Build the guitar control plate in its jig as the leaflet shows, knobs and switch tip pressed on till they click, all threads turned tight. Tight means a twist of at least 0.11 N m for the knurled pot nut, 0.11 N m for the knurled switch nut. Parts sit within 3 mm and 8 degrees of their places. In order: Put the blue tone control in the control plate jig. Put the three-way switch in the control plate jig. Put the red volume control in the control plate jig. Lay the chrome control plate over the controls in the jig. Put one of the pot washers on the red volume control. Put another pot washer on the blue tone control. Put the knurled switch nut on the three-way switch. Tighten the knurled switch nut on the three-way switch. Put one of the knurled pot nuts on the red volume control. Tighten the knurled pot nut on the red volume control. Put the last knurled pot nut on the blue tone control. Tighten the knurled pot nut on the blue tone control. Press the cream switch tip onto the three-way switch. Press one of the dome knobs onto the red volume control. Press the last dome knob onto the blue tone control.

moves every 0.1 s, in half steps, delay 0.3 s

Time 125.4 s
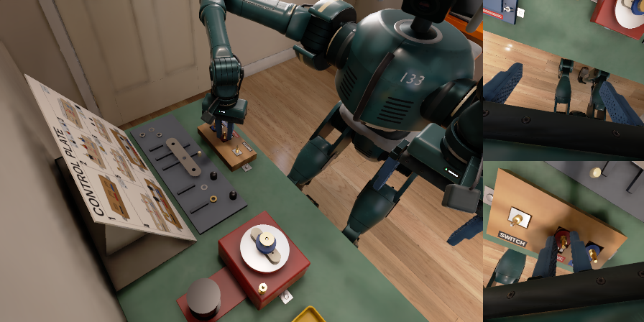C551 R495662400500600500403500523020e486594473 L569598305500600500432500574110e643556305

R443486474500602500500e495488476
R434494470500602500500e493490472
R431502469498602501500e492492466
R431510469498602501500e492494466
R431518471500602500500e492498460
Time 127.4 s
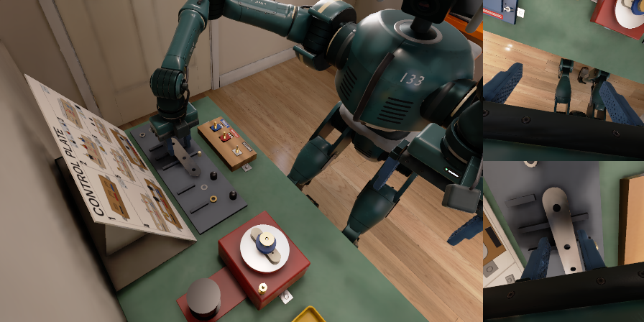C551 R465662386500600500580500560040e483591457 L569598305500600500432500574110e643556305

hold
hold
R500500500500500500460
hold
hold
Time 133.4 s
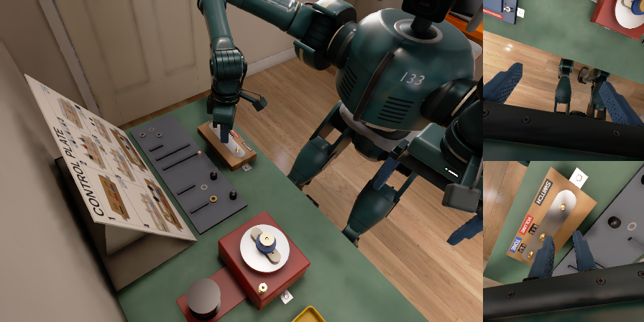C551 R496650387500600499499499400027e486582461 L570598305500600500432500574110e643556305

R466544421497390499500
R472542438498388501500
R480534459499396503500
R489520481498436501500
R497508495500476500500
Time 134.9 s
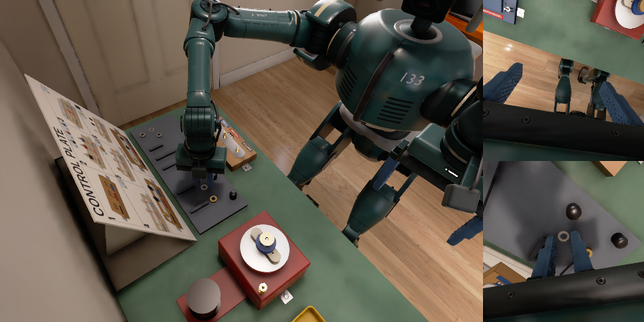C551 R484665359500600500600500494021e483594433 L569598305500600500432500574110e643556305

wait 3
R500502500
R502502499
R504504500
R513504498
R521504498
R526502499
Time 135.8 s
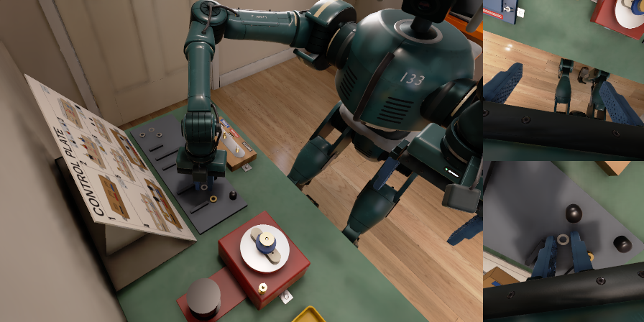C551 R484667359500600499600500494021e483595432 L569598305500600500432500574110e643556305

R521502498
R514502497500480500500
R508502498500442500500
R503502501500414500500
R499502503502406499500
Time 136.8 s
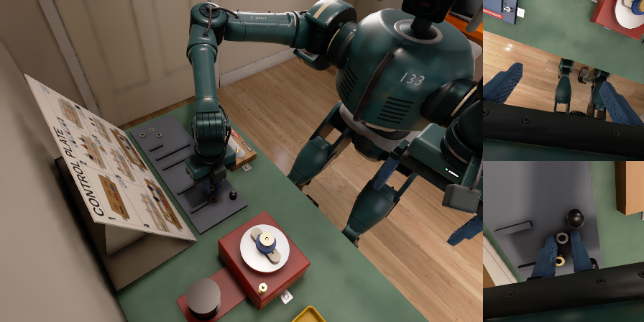C551 R489667358500600499581500558021e483596432 L569598305500600500432500574110e643556305

R521502516
R522502518
R522502518
R521502516
R518502514
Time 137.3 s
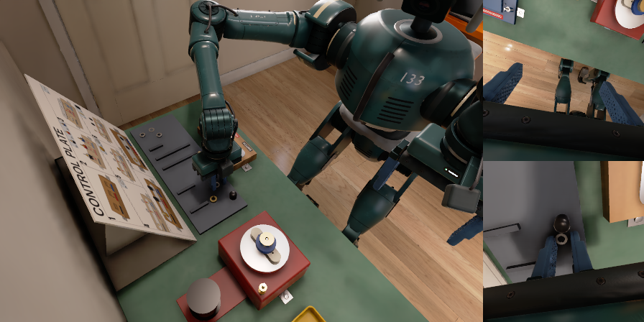C551 R493667362500600499580501559021e483596435 L569598305500600500432500574110e643556305

R509502509
hold
R500502500
hold
hold
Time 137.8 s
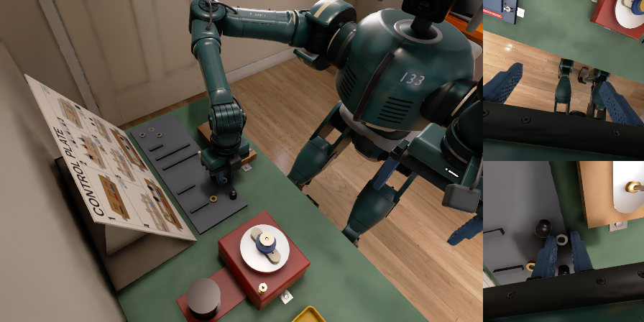C551 R497667365500600499581500559021e482596438 L569598305500600500432500574110e643556305

R499504498499500503500
R499504498497500504500
hold
hold
R499504498500500500494
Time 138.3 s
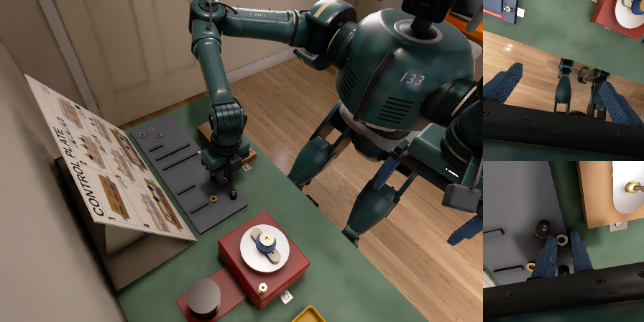C551 R497667365499600499581502559021e482596438 L570598305500600500432500574110e643556305

hold
hold
R500504500500500500497
hold
R500504500500500500496
R497504499500500500509
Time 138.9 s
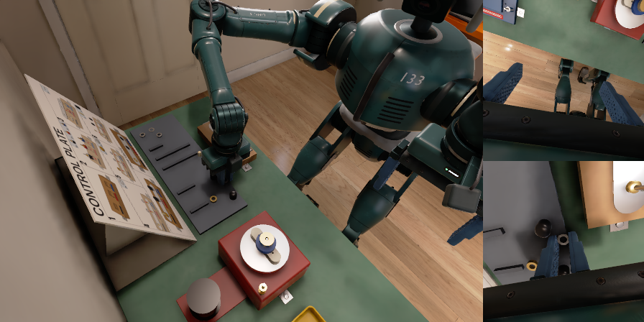C551 R497667365499600498581502559016e482596438 L570598305500600500432500574110e643556305

hold
R500506500497500504500
R500506500495500507500
R500506500494500510500
R498506501494500510500
R497500499499502503500
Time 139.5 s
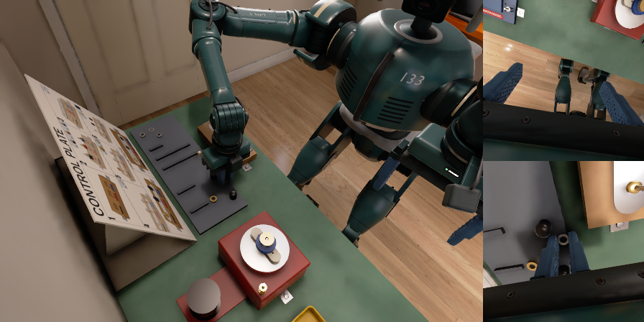C551 R497667365497600497580504559016e482595438 L569598305500600500432500574110e643556305

R497492499507502492500
R498476496509500487500
R499460503507498488500
R500450527505500491500
R498450555
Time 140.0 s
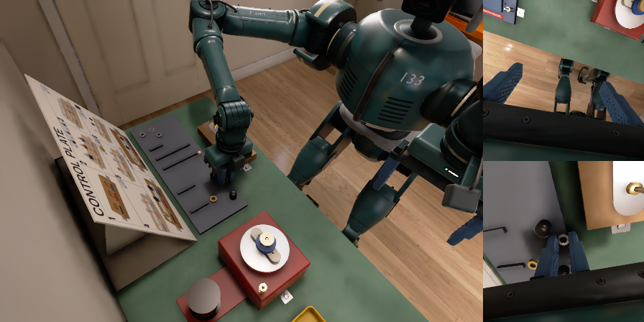C551 R497667365494600495581507559016e482595439 L569598305500600500432500574110e643556305

R498462579
R499472594e506488595
R498484601
R498494601
R496506584
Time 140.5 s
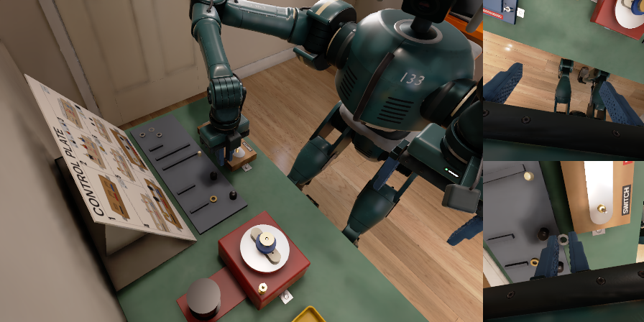C551 R496656375500600499581500559016e482592450 L569598305500600500432500574110e643556305

R497510557
R499508530
hold
hold
hold
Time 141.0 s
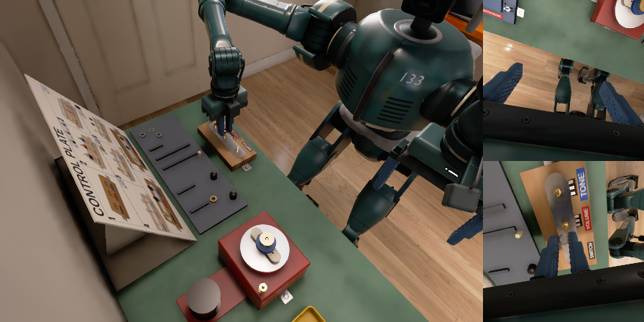C551 R496654398501600499581500559016e486594473 L569598305500600500432500574110e643556305

R498510501
R499518503
R499524503
R500524500
R500520500
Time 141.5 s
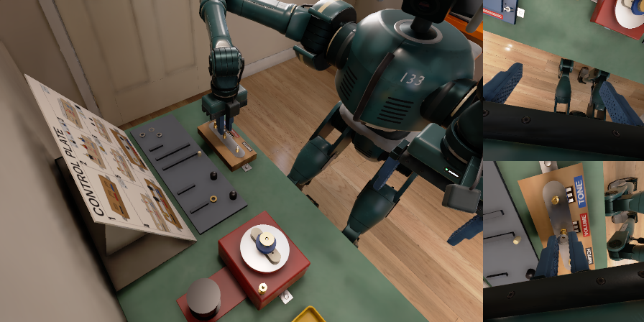C551 R495656399500600499581500559016e486595474 L569598305500600500432500574110e643556305

R500514500
R500512500
R500510500
hold
hold
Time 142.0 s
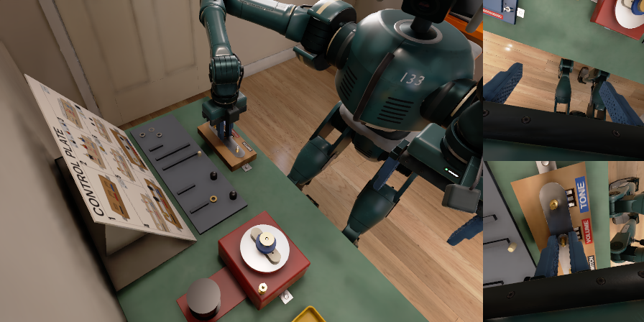C551 R495661400501600499581500559016e486597474 L569598305500600500432500574110e643556305

R500502500500500500510
R500502500500500500507
hold
hold
hold
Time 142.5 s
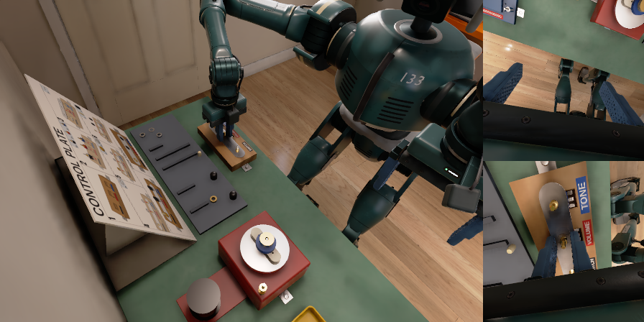C551 R495662400500600499581500559025e486597474 L569598305500600500432500574110e643556305

hold
R500478500500500500504
R494456501
R461458506
R424474513e508492516
R395488518
R382498522502500499500
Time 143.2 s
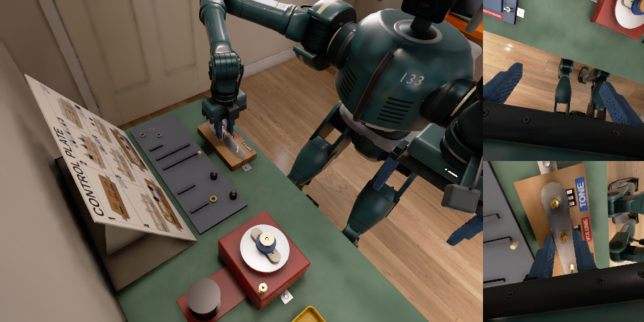C551 R495658400500600499581500559027e486596475 L569598305500600500432500574110e643556305

R378508524
R379514521
R379522521
R383526521
R408530516
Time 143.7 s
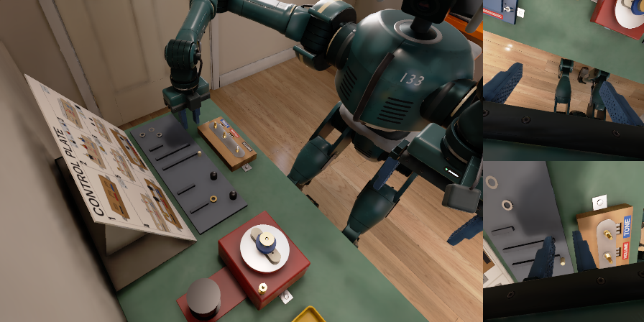C551 R468655404501600500581499559027e487596477 L569598305500600500432500574110e643556305

R438530510e493500477
R469520504e495500485
R487506502
hold
hold
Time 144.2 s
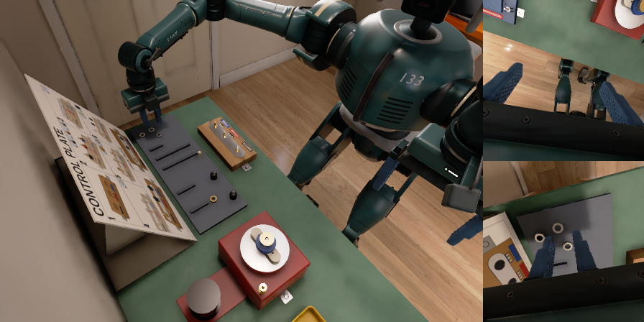C551 R442662409501600500581499559027e484598470 L569598305500600500432500574110e643556305

R500512500500500500494
R501522502
R501524502
R500518500
R500510500
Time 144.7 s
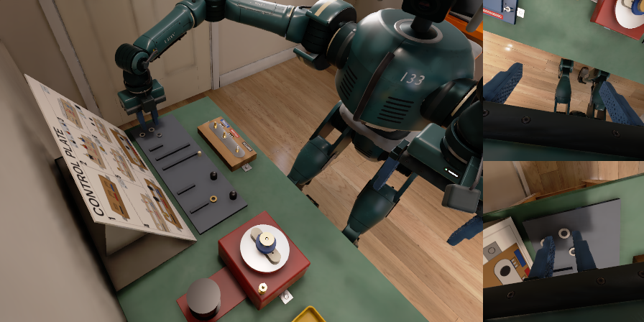C551 R440663409500600500581500559022e484599469 L569598305500600500432500574110e643556305

R500506500
hold
R500502500
hold
hold
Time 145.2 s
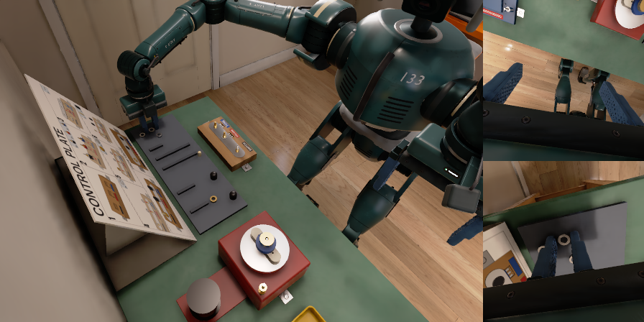C551 R440667409500600500581500559021e484600469 L569598305500600500432500574110e643556305

R503502501
R504502503
R511502508
R518502514
R522502518
R525502519
R527502518
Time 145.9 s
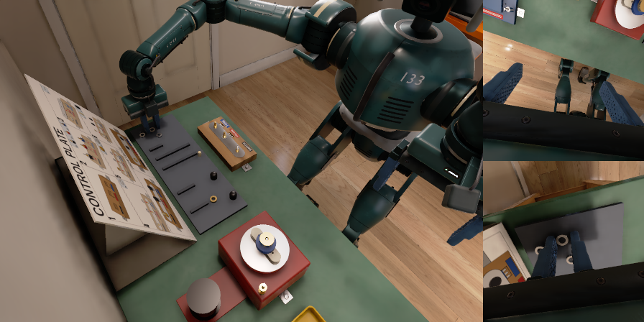C551 R442667410500600499581500559021e484600471 L569598305500600500432500574110e643556305

R527502518
R526502521
R526502521
R527502520
R528502522
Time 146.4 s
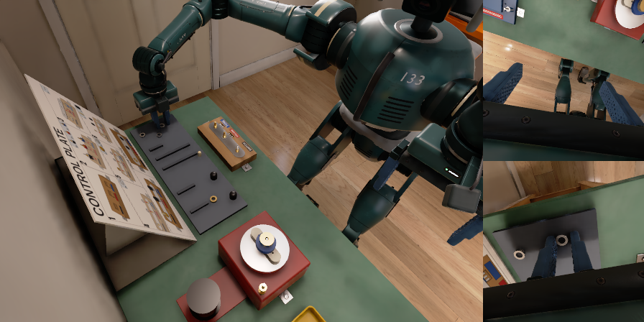C551 R448667415500600499581500559021e487601478 L569598305500600500432500574110e643556305

R525504519
R518504514
R511504508
R507504505
hold
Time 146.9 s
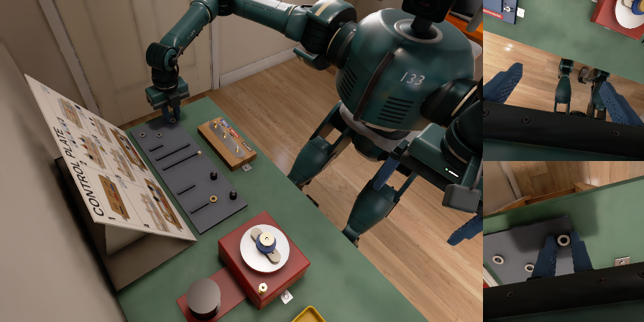C551 R455667420500600499581501559020e490602486 L570598305500600500432500574110e643556305

hold
hold
R500504500498500501500
R500506500497500504500
hold
hold
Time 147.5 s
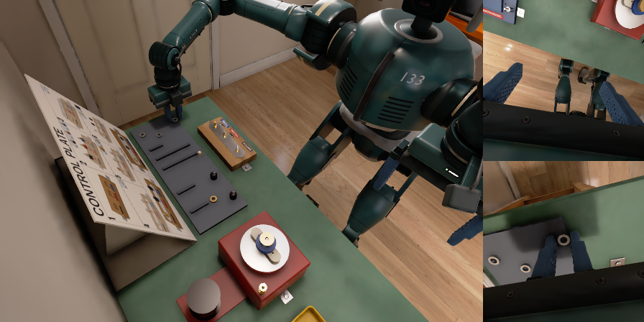C551 R456667421500600499581501559021e491602487 L570598305500600500432500574110e643556305

R500506500500500500494
hold
hold
hold
hold
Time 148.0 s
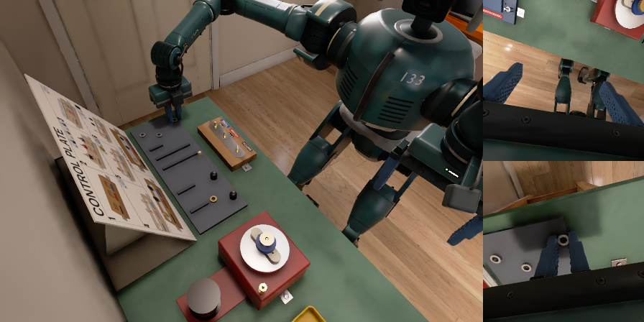C551 R456667421498600498581503559016e492603488 L570598305500600500432500574110e643556305

R501506502499500503500
R501506502496500506500
R499508503494500510500
R498506501492500511500
R497502499498500501500
R495494498506500490500
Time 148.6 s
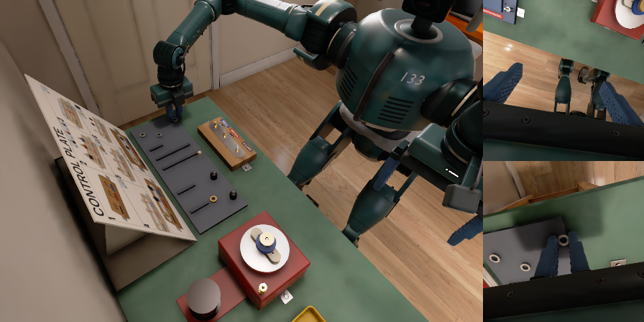C551 R456667421495600496581506559016e492603490 L570598305500600500432500574110e643556305

R496476497509500487500
R503458496509500487500
R524450490
R549454481
R574462473
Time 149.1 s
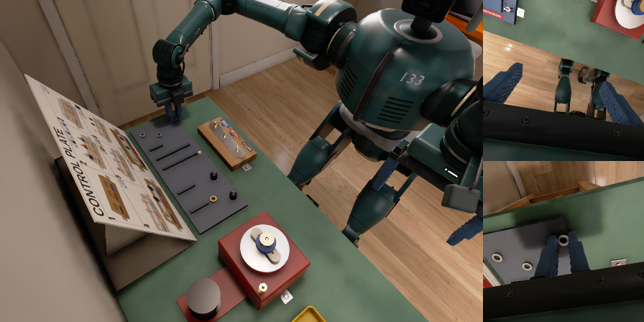C551 R456666421497600497581504559016e492603489 L569599305500600500432500574110e643556305

R587472469
R593484466
R593496466
R575504472e493488486
R555510480
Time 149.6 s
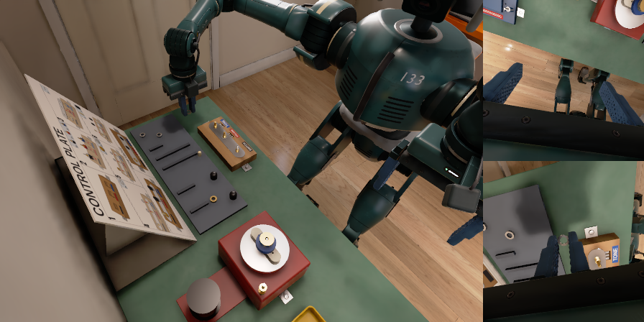C551 R470655416500600499581500559016e492601488 L569598305500600500432500574110e643556305

R528508489
R512504497
R502500499
hold
R498502501
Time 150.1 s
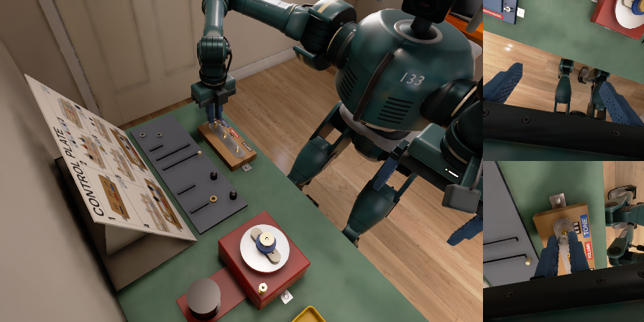C551 R488655409500600499581500559016e490599485 L569598305500600500432500574110e643556305

R500508500
R500514500
R500520500
R500524500
R500520500
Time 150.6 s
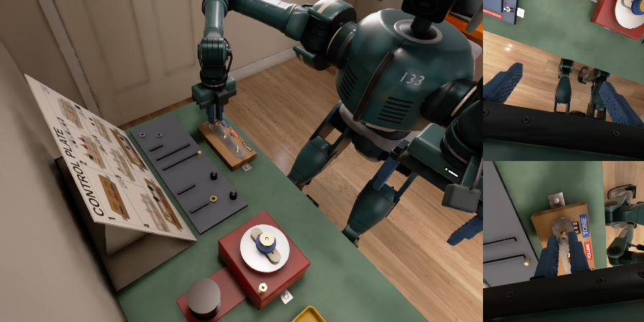C551 R488656409501600499581500559016e490599485 L569598305500600500432500574110e643556305

R500514500
R500512500
R500510500
R500506500
hold
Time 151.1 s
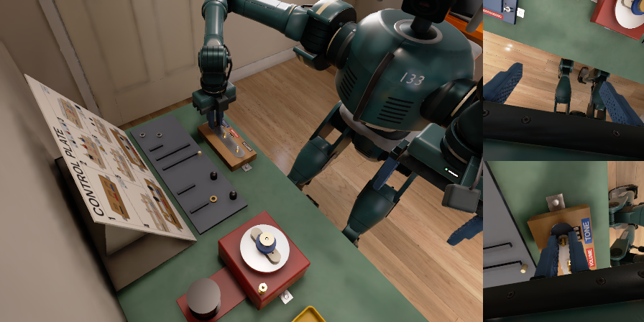C551 R488661409501600499581500559016e490600485 L569598305500600500432500574110e643556305

hold
R500500500500500500507
hold
hold
hold
hold
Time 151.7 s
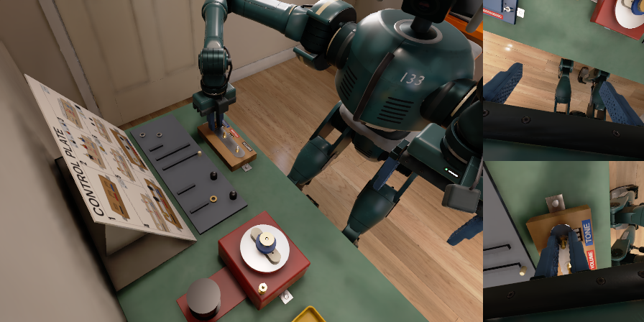C551 R488662409501600499581500559017e490601485 L569598305500600500432500574110e643556305

hold
R500478500500480500507
R502456495500458500500
R501458466501450502500
R501474433501450502500
R501486406500450500500e467468405
R501496397500450500500e471474394
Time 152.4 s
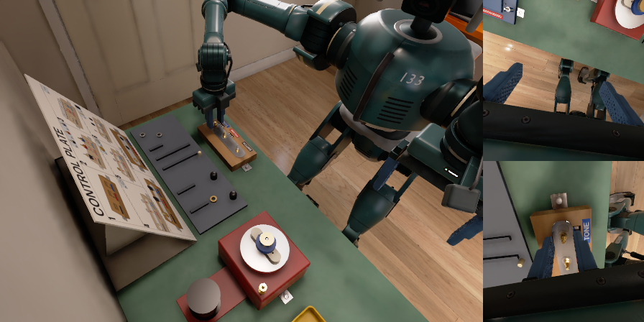C551 R488658409501600499571500570030e490600485 L569598305500600500432500574110e643556305

R503500392500450500500
R503506392500452500500
R503512392500452500500
R502516394500450500500
R502522394497450499500
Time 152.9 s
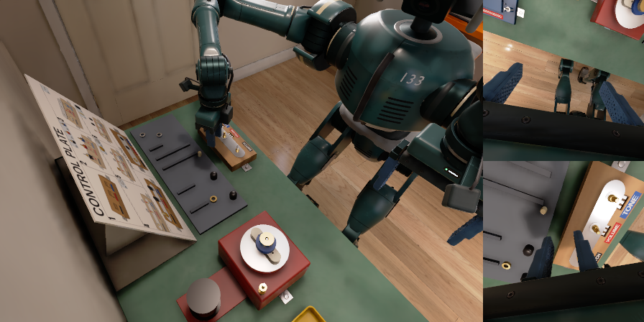C551 R489654385500600500531500595030e483594460 L569598305500600500432500574110e643556305

R502526399497450499500
R501526420498450501500
R501524446498454501500
R500516473498472501500
R498506492
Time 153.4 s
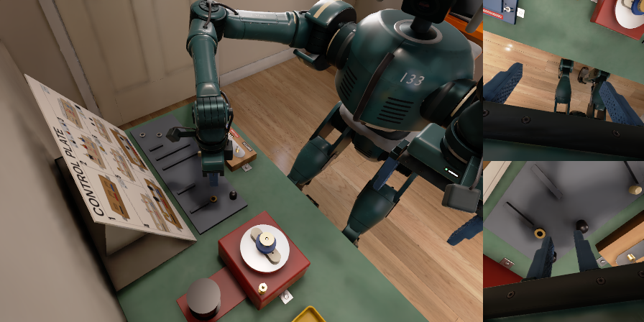C551 R490659357501600500486500599030e483596432 L569598305500600500432500574110e643556305

hold
R498502501500500500500
hold
R500500500
hold
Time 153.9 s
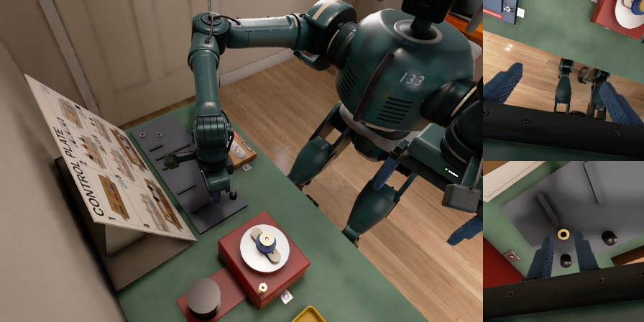C551 R490662350500600499464501593030e485598425 L569598305500600500432500574110e643556305

hold
R500510500500500500493e501496497
R502520499
R502520499
R500516500
R500510500
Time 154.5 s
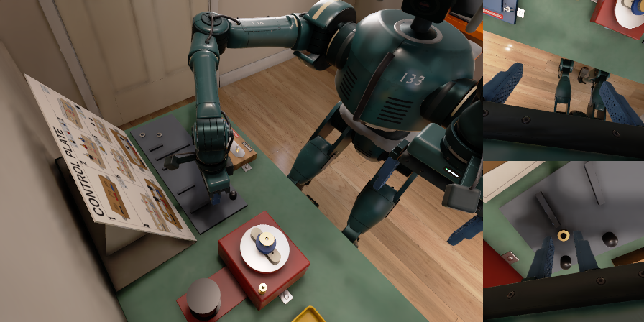C551 R490664350500600500464501593025e485598425 L569598305500600500432500574110e643556305

R500506500
R500504500
hold
hold
R500500500500500500477
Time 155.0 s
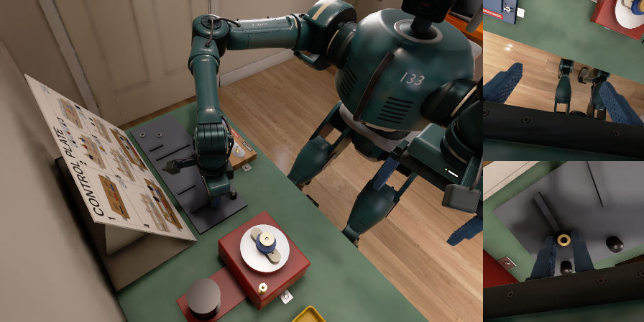C551 R491667350501600499464501593023e485600424 L569598305500600500432500574110e643556305

hold
hold
hold
hold
hold
R500480500500476500500
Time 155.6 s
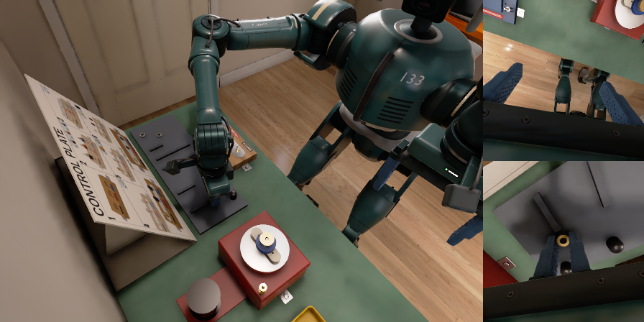C551 R491667350500600499464501593017e485600424 L569598305500600500432500574110e643556305

R503460505500452500500
R512448530500442500500
R523450560500442500500
R533458586500442500500
R541470602502442499500
R543484608502442499500
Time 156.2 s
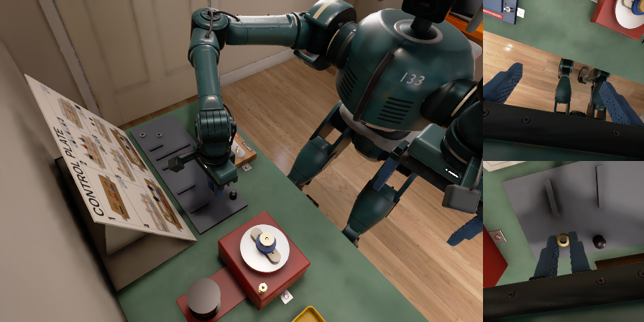C551 R492659354500600499435501576017e484597427 L569598305500600500432500574110e643556305

R543494606502442499500e499500594
R536504587502442499500e503502579
R526510563502446499500e505506551
R514508533502464499500
R504504513
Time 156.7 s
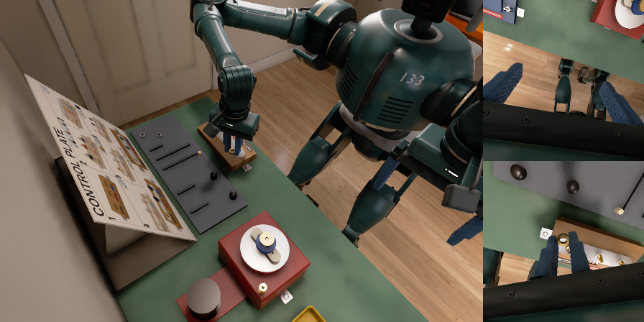C551 R502653381500600498405500532017e482595452 L569598305500600500432500574110e643556305

hold
hold
R500508500
R499516498
R499522498
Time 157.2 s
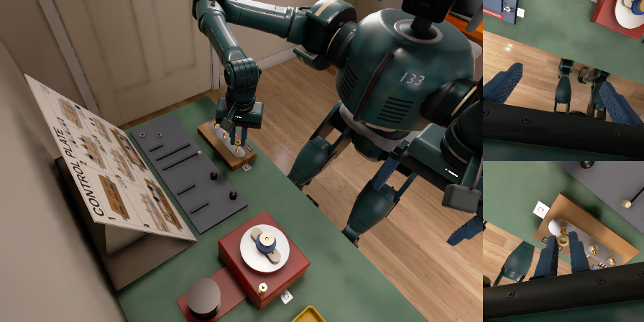C551 R505654387500600499401500511017e482596459 L569598305500600500432500574110e643556305

R500526500
R500522500
R500516500
R500512500
R500512500
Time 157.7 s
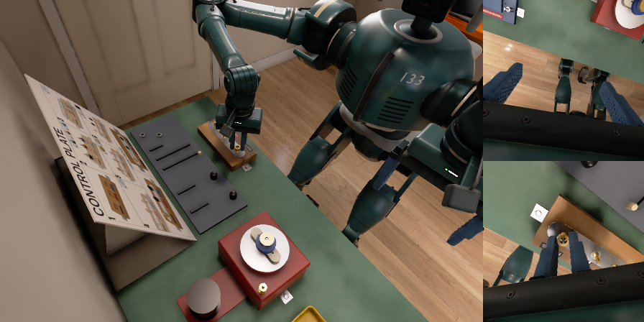C551 R505659387501600499401501512017e482597459 L569598305500600500432500574110e643556305

hold
hold
hold
R500504500500546500500
R500504500500592500500e500496500
R500502500500612500500
